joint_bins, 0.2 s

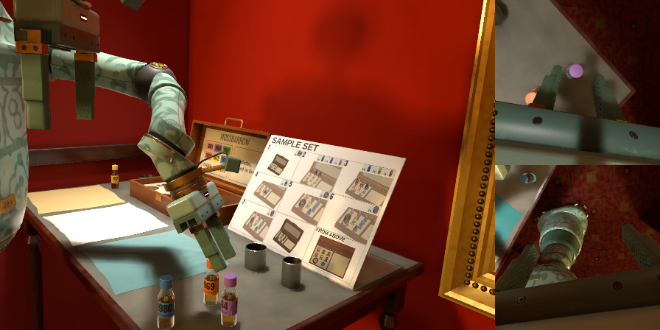R joints 115 55 -89 127 -111 119 -147, 352 -213 1159, 0 0 -100, 0 -100 0, 110. L joints 86 4 -107 82 -149 72 58, 536 -55 919, 49 -14 -86, -27 -96 0, 41. Torso joints 375. Base. Camera 557 -681 1200, 2 98 -19, 100 -1 5

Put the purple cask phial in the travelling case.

128 128 128 128 128 128 128 255 130 126 124 126 131 124 131 87 128 128 128 128
